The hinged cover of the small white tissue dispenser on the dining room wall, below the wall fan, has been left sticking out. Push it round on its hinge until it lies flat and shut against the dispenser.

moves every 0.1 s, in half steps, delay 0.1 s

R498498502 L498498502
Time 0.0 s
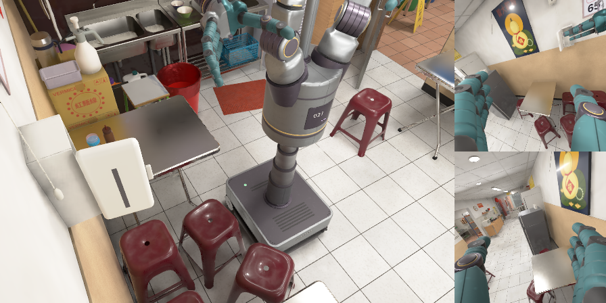C548 R519633465542509410412529462202t500381732i537616735m500616735r463616735e566566586 L665623524448522418427538556202t500620732i537383734m500383734r463383734e690617704

R496500491502502500500
R491504474504508499500
R487508456507512497500
R484512441511516498500
R481514424513522499500e526502491
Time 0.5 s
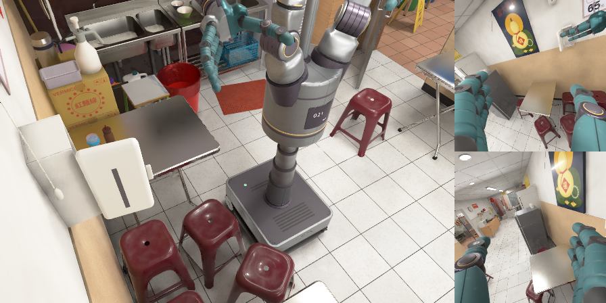C548 R518634458538512408411531468202t500381732i537616735m500616735r463616735e566566585 L665623525448522417427538556202t500620732i537383734m500383734r463383734e690617704

R480516412515528499500e533502489
R483518404516530499500e535502489
R486520403516530501500e531502488
R485520405516532501500e528502483
R485518405516532499500e523500478
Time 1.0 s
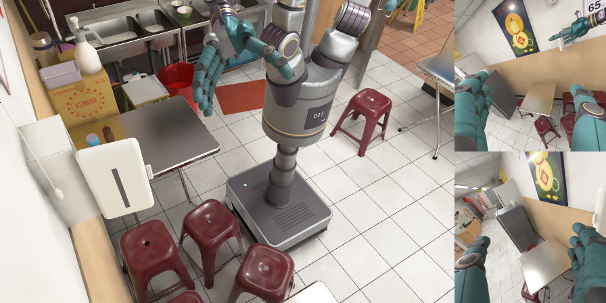C548 R513641431518525405407535492202t500381732i537617735m500616735r463616735e569566581 L665623524448522417427538556202t500620732i537383734m500383734r463383734e689618704

R488518403516532499500e514498472
R488518403516532501500e504498464
R488518403516532501500e491498457
R486518403515530499500e474498448
R488514422512524501500
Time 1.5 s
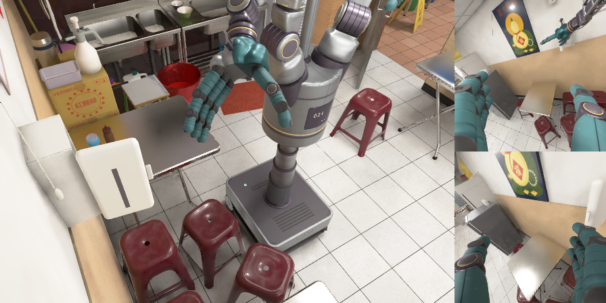C548 R509647404493541409409535523202t500381732i537617735m500617735r463617735e568565570 L665623524448522417427538556202t500620732i537383734m500383734r463383734e689618704

R490506451508516502500
R492500472502512500500
R492498478502510498500e482500478
R493500476504508499500e470500479
R492496472502506500500e448502485
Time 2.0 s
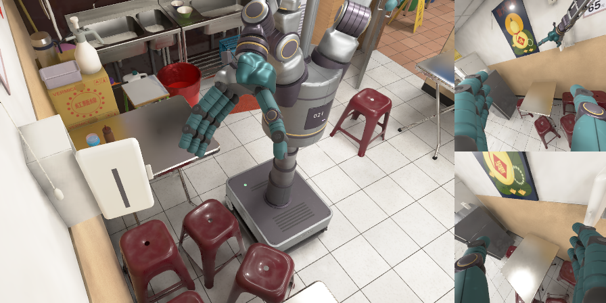C548 R507651391481547414413533537202t500381732i537617735m500617735r463617735e558564562 L665623524448522417427538556202t500620732i537383734m500383734r463383734e689618705

R488498469502508500500e423506488
R489502465504510499500
R484500462506510499500
R486502462507510497500e435514460
R487504463504510499500
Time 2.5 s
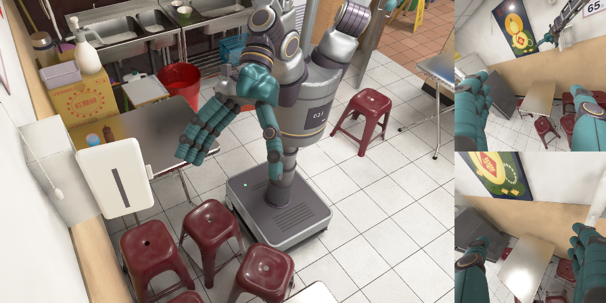C548 R504653381473552419417530547202t500381732i537617735m500617735r463617735e538567556 L665623524448522418427538556202t500620732i537383734m500383734r463383734e690618704

R484502458504512501500
R477504446506514499500
R469508432509518498500
R458512428511520498500
R450512428510520500500
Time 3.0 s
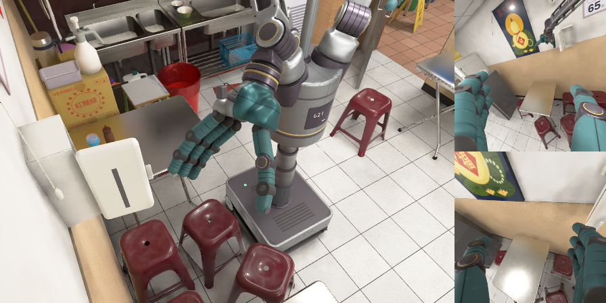C548 R499656366463560429426526561202t500381732i537617735m500617735r463617735e521574537 L665623524448521417427538556202t500620732i537383734m500383734r463383734e690618704

R446510437508520500500
R447506450506518501500
R454500466503514503500
R465496480502510502500
R477494491497506503500
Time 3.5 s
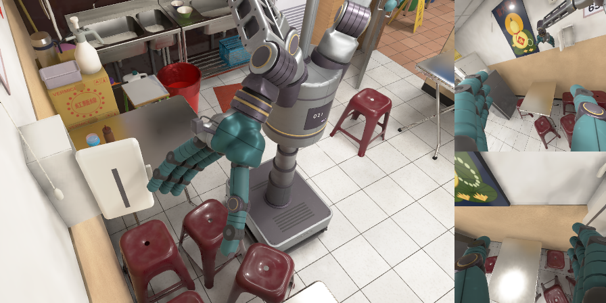C548 R485659351453568444437519576202t500381732i537617735m500617735r463617735e507591512 L664623524448522417427538556202t500620732i537383734m500383734r463383734e689618705

R490494500495502503500
hold
R501494504
hold
hold
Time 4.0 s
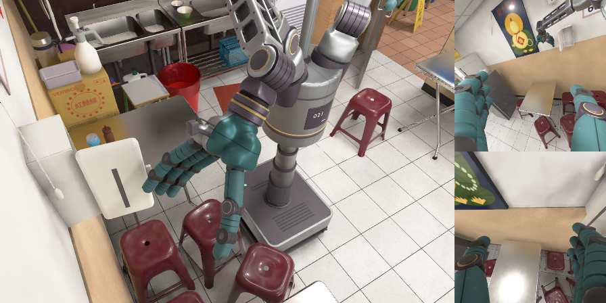C548 R483659350451567444438519576202t500381732i537617735m500617735r463617735e507593509 L664623524448522418427538556202t500620732i537383734m500383734r463383734e689618705

R501494504
R501490506
hold
R501492506
hold
